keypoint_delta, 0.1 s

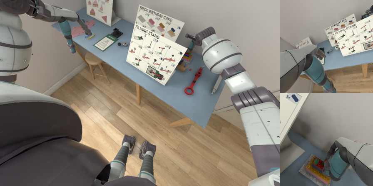R 432 598 685, -5 99 9, 50 -5 86, 0, tips 24 42 134, 27 71 136, 9 55 79. L -306 330 448, 0 100 0, -31 0 -95, 119, tips 21 14 152, 30 -130 154, 6 -130 154. Base. Camera 677, 0 91 41, 100 0 0

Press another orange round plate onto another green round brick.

R500504499502500504498500496t500501500i500499499m500500500 L500500500500500500500501500 B500500500
